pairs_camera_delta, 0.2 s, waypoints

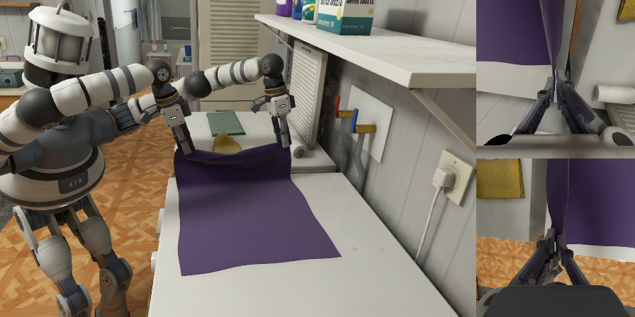R -149 -31 966, 22 79 57, 20 53 -82, 3. L 142 -51 1029, 21 91 35, -18 -32 93, 2. Camera 1375, 3 -90 -44

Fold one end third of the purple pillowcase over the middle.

R: position x=+18 y=+61 z=-64 rotation rx=-1.0 ry=-0.4 rz=+1.4 grip=-3 | L: position x=+14 y=+57 z=-69 rotation rx=+2.3 ry=+4.4 rz=-10.5 grip=+1
